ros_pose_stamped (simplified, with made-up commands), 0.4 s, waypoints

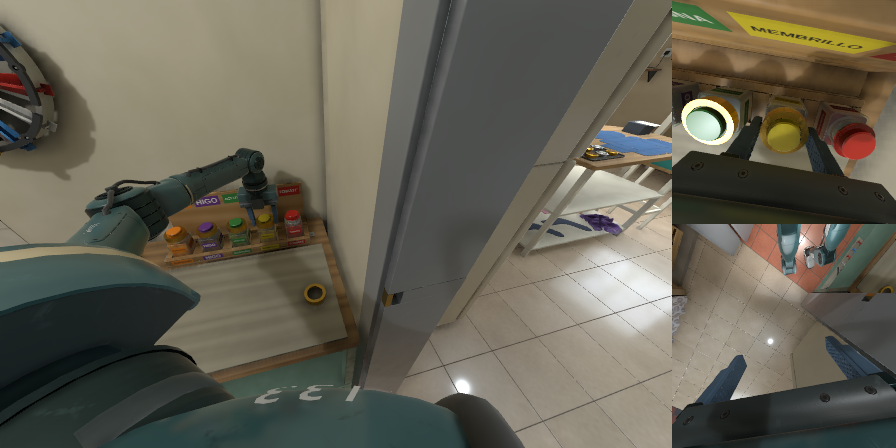R 348 -229 1291, 0 0 -100, 0 100 0, 110. L 500 523 919, 0 0 -100, 62 -79 0, 59. Base. Head 29 40. Camera 104 40 1391, 67 36 -64, 48 -88 0
right_pose: {position: {x: 0.3484, y: -0.2294, z: 1.2908}, orientation: {x: 0.001, y: 1.000, z: 0.000, w: 0.000}}
right_gripper: {position: 0.1100}
left_pose: {position: {x: 0.4999, y: 0.5227, z: 0.9187}, orientation: {x: -0.945, y: -0.327, z: 0.000, w: 0.002}}
left_gripper: {position: 0.0595}
base: {forward: 0.0000, left: 0.0000, turn_left: 0.000}
head: {pan: 0.498, tilt: 0.701}

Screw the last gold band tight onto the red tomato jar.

right_pose: {position: {x: 0.3484, y: -0.2293, z: 1.2908}, orientation: {x: 0.001, y: 1.000, z: 0.000, w: 0.000}}
left_pose: {position: {x: 0.4989, y: 0.5226, z: 0.9246}, orientation: {x: -0.944, y: -0.331, z: 0.000, w: 0.002}}
left_gripper: {position: 0.0729}
base: {forward: 0.0000, left: -0.0001, turn_left: 0.000}
